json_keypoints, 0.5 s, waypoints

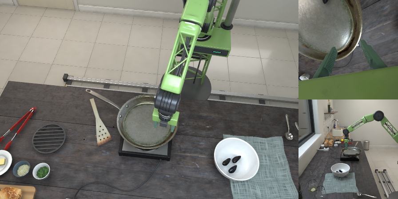R 934 -143 199, -3 2 -100, 9 100 1, 70. Base. Camera 1493 -145 1255, -55 -8 -83, -17 98 3
{"arm": {"points": [936.6, -144.5, 319.4, 929.7, -187.4, 198.9, 937.4, -98.0, 200.1]}, "base": [0.0, 0.0, 0.000]}

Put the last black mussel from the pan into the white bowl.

{"arm": {"points": [824.1, -179.2, 303.0, 791.1, -195.0, 184.0, 828.7, -140.9, 184.7]}, "base": [0.0, 0.1, 0.000]}
